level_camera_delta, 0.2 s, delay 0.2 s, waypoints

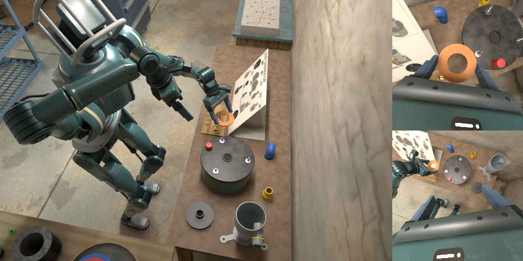R -49 644 616, 42 90 14, 32 0 -95, 110. L 112 987 863, 39 85 -35, -68 0 -73, 88. Base. Camera 1198, -1 78 62, 100 1 0

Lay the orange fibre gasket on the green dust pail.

R500500500501500499500 L503499450499497500495 B500500500
